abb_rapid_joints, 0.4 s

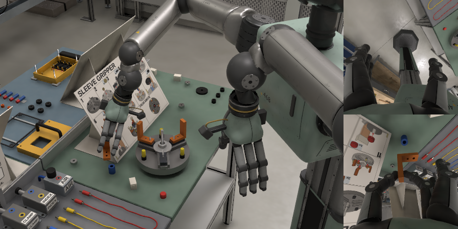R joints 101 78 -121 116 -54 -24 43, 502 -429 156, 39 -8 -92, 19 98 0, 6, tips 0 -12 144, 23 81 144, 0 11 146, -23 78 145. L joints 134 38 -87 140 -81 45 -74, 310 128 440, 0 0 -100, 0 -100 0, 126, tips 0 76 145, 23 -74 147, 0 -74 147, -23 -74 147. Torso joints 871. Base. Camera 694 789 1119, -27 -76 -59, -94 34 -1
T_ROB_R: MoveAbsJ [100.9,78.2,-120.6,116.1,-54.0,-23.5,42.7], vmax, fine, tool0;
T_ROB_R: g_MoveTo 5.5;
T_ROB_R: Set_thumb [0.0,-12.2,143.9];
T_ROB_R: Set_index [23.0,81.0,143.9];
T_ROB_R: Set_middle [0.0,11.0,145.8];
T_ROB_R: Set_ring [-23.0,77.5,145.1];
T_ROB_L: MoveAbsJ [133.6,38.4,-87.1,140.0,-80.5,44.7,-73.5], vmax, fine, tool0;
T_ROB_L: g_MoveTo 126.1;
T_ROB_L: Set_thumb [0.0,75.7,144.9];
T_ROB_L: Set_index [23.0,-74.1,146.5];
T_ROB_L: Set_middle [0.0,-74.1,146.5];
T_ROB_L: Set_ring [-23.0,-74.1,146.5];
Set_torso [871.4];
Set_base [0.0,0.0,0.0];

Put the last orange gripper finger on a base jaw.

T_ROB_R: MoveAbsJ [101.1,88.3,-117.6,117.8,-51.3,-7.1,-1.6], vmax, fine, tool0;
T_ROB_R: g_MoveTo 0.0;
T_ROB_R: Set_thumb [0.0,5.9,134.5];
T_ROB_R: Set_index [23.0,77.4,145.1];
T_ROB_R: Set_middle [0.0,-18.0,129.0];
T_ROB_R: Set_ring [-23.0,77.1,145.3];
T_ROB_L: MoveAbsJ [133.6,38.4,-87.2,139.9,-80.6,44.6,-73.6], vmax, fine, tool0;
Set_base [-0.1,0.0,0.0];
